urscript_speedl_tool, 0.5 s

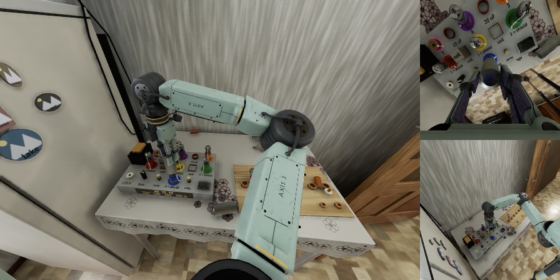R -155 364 372, 0 100 0, 80 0 -60, 41. Base. Head 20 38. Camera 566, 0 62 79, 100 0 0

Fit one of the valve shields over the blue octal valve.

speedl(in_tool([0.000, 0.000, 0.093, 0.00, 0.00, 0.00]), a=5)
rq_move(190)
set_base([0.000, 0.000, 0.000])
set_head([0.00, 0.00])
